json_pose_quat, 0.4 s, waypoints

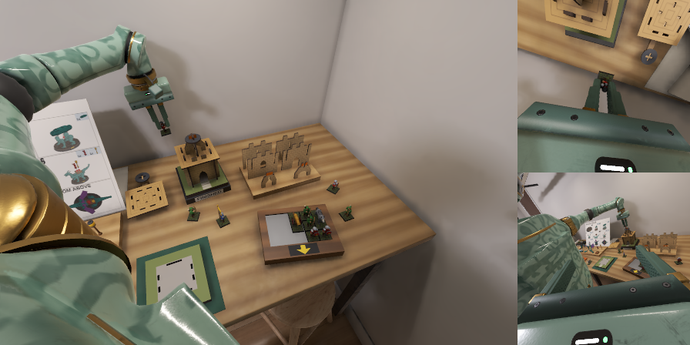R 352 -135 1198, -18 98 -7, 98 17 -12, 110. L 392 662 1008, 8 -1 -100, -91 40 -8, 14. Base. Head 41 44. Camera 126 54 1383, 54 47 -69, 66 -76 0
{"right": {"position": [0.352, -0.135, 1.198], "rotation": [0.549, -0.500, -0.534, -0.405], "gripper": 0.110}, "left": {"position": [0.392, 0.662, 1.008], "rotation": [0.031, -0.549, 0.835, -0.026], "gripper": 0.014}, "base": [0.000, 0.000, 0.000], "head": [0.715, 0.767]}

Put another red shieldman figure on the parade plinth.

{"right": {"rotation": [0.548, -0.500, -0.534, -0.406]}, "left": {"position": [0.389, 0.595, 1.087], "rotation": [0.028, -0.576, 0.817, -0.025], "gripper": 0.012}}
